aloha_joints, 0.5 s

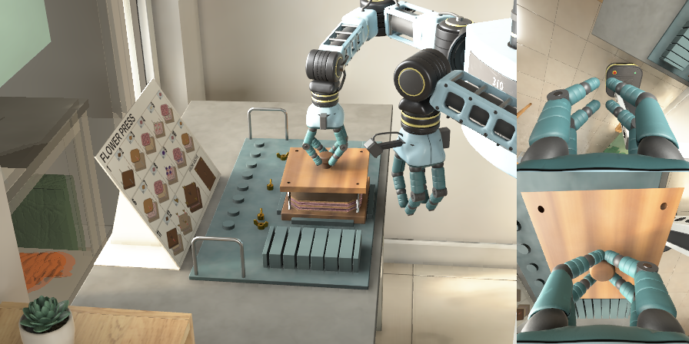R joints 94 82 -99 132 -93 86 75, 357 -290 130, 0 0 -100, -90 43 0, 0, tips 20 -4 128, 19 8 129, -19 15 131, -19 -15 131. L joints 115 66 -88 115 -69 108 -37, 392 260 316, 0 0 -100, 0 -100 0, 8, tips 19 12 131, 19 -12 131, -19 -12 131, -19 12 131. Torso joints 688. Base. Camera 931 1372 1028, -21 -86 -47, -96 27 -5
[2.006, 1.145, -1.536, 2.013, -1.213, 1.877, -0.643, 0.07, 0.019, 0.012, 0.131, 0.019, -0.012, 0.131, -0.019, -0.012, 0.131, -0.019, 0.012, 0.131, 1.635, 1.426, -1.729, 2.296, -1.628, 1.494, 1.312, 0.00, 0.020, -0.004, 0.128, 0.019, 0.008, 0.129, -0.019, 0.015, 0.131, -0.019, -0.015, 0.131, 0.688, 0.000, 0.000, 0.000]

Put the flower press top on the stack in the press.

[2.006, 1.146, -1.536, 2.014, -1.213, 1.876, -0.643, 0.07, 0.019, 0.012, 0.131, 0.019, -0.012, 0.131, -0.019, -0.012, 0.131, -0.019, 0.012, 0.131, 1.609, 1.447, -1.744, 2.304, -1.661, 1.453, 1.310, 0.00, 0.019, 0.004, 0.124, 0.019, -0.010, 0.118, -0.019, -0.009, 0.118, -0.019, 0.010, 0.118, 0.689, 0.000, 0.000, 0.000]
